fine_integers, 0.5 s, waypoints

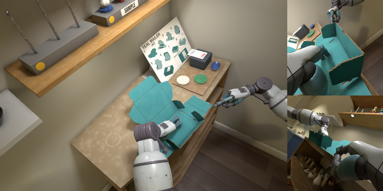R 599 -297 821, 40 57 -72, 40 59 70, 0, tips 44 95 117, 40 136 150, 7 50 80. L 699 90 857, 8 -1 -100, -4 100 -1, 119, tips 21 45 130, 29 -159 130, 6 -161 131. Base. Camera 381 412 1722, 54 -39 -74, -70 -70 -14
59923,-29663,82111,8024,25984,10485,0,4428,9550,11705,4048,13556,14982,747,5024,8005,69932,8964,85672,-604,30611,-141,11900,2106,4463,12976,2945,-15942,13025,570,-16057,13110,0,0,0

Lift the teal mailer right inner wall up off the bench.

63017,-27995,78346,7507,25817,11059,0,4423,9564,11770,4009,13554,14936,744,5026,7996,69869,9167,84479,-545,30750,366,11900,2276,4110,13250,2937,-15936,13033,745,-15015,13663,2,-1,2
